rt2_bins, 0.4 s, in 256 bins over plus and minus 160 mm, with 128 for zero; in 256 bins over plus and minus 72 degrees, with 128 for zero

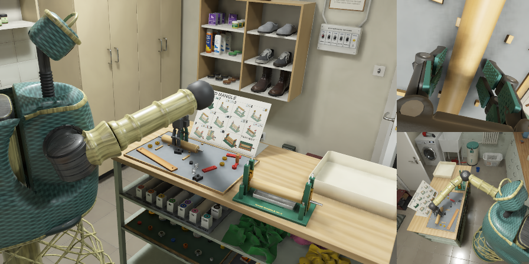R 710 245 49, 0 -1 -100, 89 45 0, 60. Base. Camera -106 -1324 908, 46 78 -41, 87 -49 4

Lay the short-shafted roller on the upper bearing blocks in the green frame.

0 128 128 118 128 128 128 119 128 128 128
